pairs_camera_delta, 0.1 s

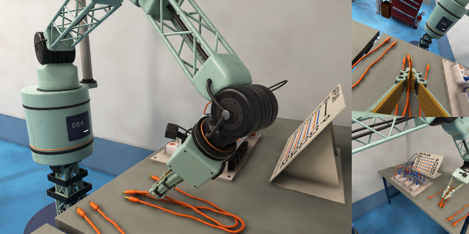R -43 187 646, -47 59 66, 42 -51 75, 4. Base. Camera 1208, 0 -96 -29

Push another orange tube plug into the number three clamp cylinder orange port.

position x=-1 y=+10 z=+3 rotation rx=-1.6 ry=+1.0 rz=-3.3 grip=-4 | base forward=+0 left=+0 turn_left=+0.0
